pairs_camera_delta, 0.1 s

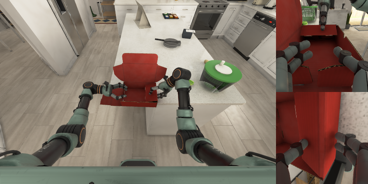R 119 17 709, -46 45 76, 89 27 38, 53, tips 0 -37 146, 12 33 147, -12 33 147. L -90 -1 696, 99 10 9, -3 83 -55, 43, tips 0 32 145, 12 -31 146, -12 -26 146. Base. Head 0 52. Camera 631, 0 -62 -79

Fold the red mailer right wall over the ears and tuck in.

R: position x=-3 y=+14 z=+20 rotation rx=-0.6 ry=+3.5 rz=-2.1 grip=-1 thumb thumb_x=+0 thumb_y=+1 thumb_z=+1 index index_x=+0 index_y=+0 index_z=+0 middle middle_x=+0 middle_y=+0 middle_z=+0 | L: position x=-1 y=+3 z=+6 rotation rx=-1.0 ry=+0.1 rz=-0.2 grip=+4 thumb thumb_x=+0 thumb_y=+1 thumb_z=+0 index index_x=+0 index_y=+0 index_z=+0 middle middle_x=+0 middle_y=-5 middle_z=+1 | base forward=+0 left=+0 turn_left=+0.0
